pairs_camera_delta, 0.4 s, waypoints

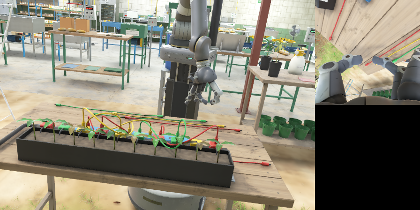R 243 -5 1275, 18 97 16, -55 -3 83, 25, tips 0 -25 158, 30 125 157, 0 23 160, -30 123 158. Base. Camera 572, 9 -94 -34

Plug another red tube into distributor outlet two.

position x=+126 y=+3 z=+63 rotation rx=+12.6 ry=+23.1 rz=+7.3 grip=+1 thumb thumb_x=+0 thumb_y=+0 thumb_z=+1 index index_x=+0 index_y=+0 index_z=+0 middle middle_x=+0 middle_y=+0 middle_z=+0 ring ring_x=+0 ring_y=+2 ring_z=-1
